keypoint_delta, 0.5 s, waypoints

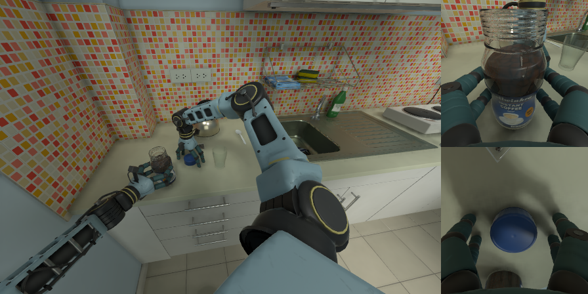R -147 493 535, 1 100 0, 89 -1 -45, 107, tips 18 -62 132, 19 61 132, -19 61 132, -19 -61 133. L -235 434 408, 35 17 92, 93 0 -36, 71, tips 19 43 131, 19 -44 131, -19 -40 131, -19 39 131. Camera 511, 0 62 79, 100 0 0

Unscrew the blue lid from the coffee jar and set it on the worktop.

R500483500515501493485501507t500508499i500492499m500492499r500507499 L500501499486499506513499496t500463491i500557479m500554477r500446477
